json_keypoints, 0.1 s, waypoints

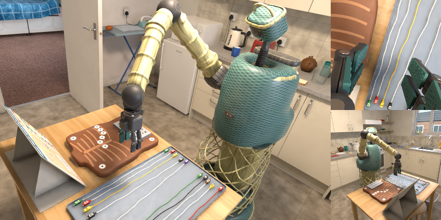R 774 -108 188, 0 0 -100, -7 100 0, 65. Base. Camera 1241 535 846, -61 -60 -51, -75 65 12
{"arm": {"points": [774.5, -107.9, 308.3, 777.5, -150.6, 188.3, 771.1, -65.6, 188.2]}, "base": [0.0, 0.0, 0.000]}

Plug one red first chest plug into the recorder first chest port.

{"arm": {"points": [775.2, -108.4, 245.8, 777.1, -130.3, 125.9, 774.0, -88.1, 125.6]}, "base": [0.3, 0.0, 0.000]}
